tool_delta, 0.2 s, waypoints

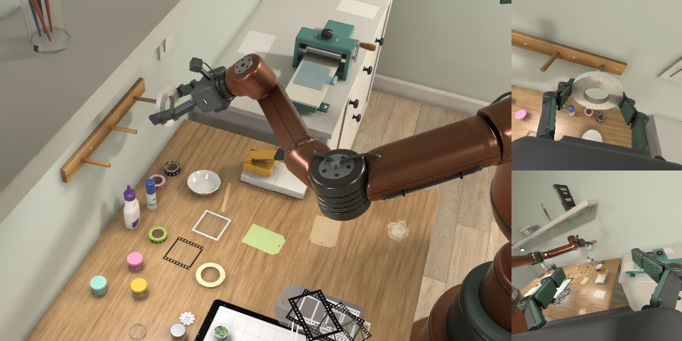R 701 777 1401, -99 7 -8, -7 13 99, 138. L -159 952 1169, -76 59 28, 34 0 94, 92. Camera 1260, 4 70 71, 100 -6 0

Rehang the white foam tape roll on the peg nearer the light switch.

R500500500500500500500 L501504502500500500499
